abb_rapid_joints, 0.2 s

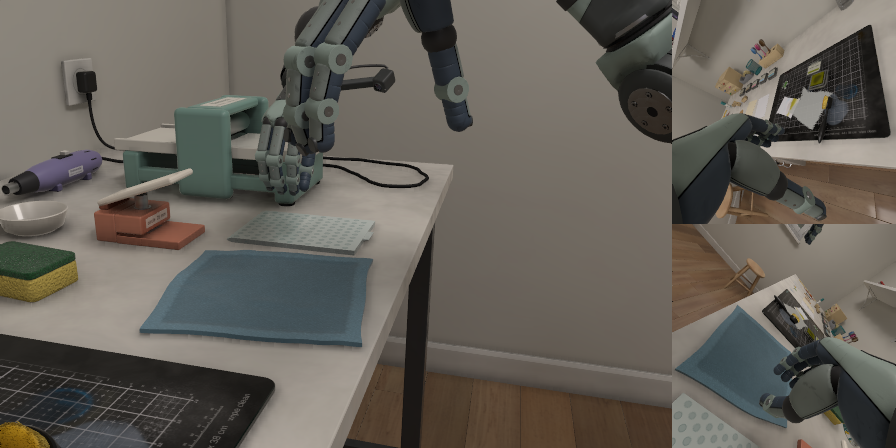R joints 149 27 -53 96 -70 -28 -52, 441 -415 90, 12 14 -98, 75 64 18, 27, tips 13 19 104, 18 58 105, 3 59 105, -10 59 102. L joints 138 -14 63 56 71 -25 -19, 558 -69 221, 0 0 -100, -100 0 0, 81, tips 13 10 103, 18 -89 104, 3 -89 105, -11 -90 102. Torso joints 571. Camera 747 209 275, -47 -82 -32, -87 49 1
T_ROB_R: MoveAbsJ [149.2,27.0,-53.0,96.0,-70.1,-27.7,-52.3], vmax, fine, tool0;
T_ROB_R: g_MoveTo 26.7;
T_ROB_R: Set_thumb [12.9,19.5,104.0];
T_ROB_R: Set_index [17.6,58.0,105.5];
T_ROB_R: Set_middle [3.4,59.4,105.2];
T_ROB_R: Set_ring [-10.4,59.0,102.3];
T_ROB_L: MoveAbsJ [137.9,-14.0,63.4,55.6,71.1,-24.9,-18.7], vmax, fine, tool0;
T_ROB_L: g_MoveTo 80.6;
T_ROB_L: Set_thumb [12.6,10.3,103.3];
T_ROB_L: Set_index [17.8,-89.0,104.3];
T_ROB_L: Set_middle [3.4,-89.5,105.3];
T_ROB_L: Set_ring [-10.6,-90.1,102.1];
Set_torso [571.2];

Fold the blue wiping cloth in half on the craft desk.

T_ROB_R: MoveAbsJ [144.3,35.6,-45.7,88.7,-70.3,-33.2,-58.3], vmax, fine, tool0;
T_ROB_R: g_MoveTo 23.8;
T_ROB_R: Set_thumb [12.9,19.5,105.0];
T_ROB_R: Set_index [17.6,57.0,105.5];
T_ROB_R: Set_middle [3.4,58.6,105.4];
T_ROB_R: Set_ring [-10.5,58.8,102.3];
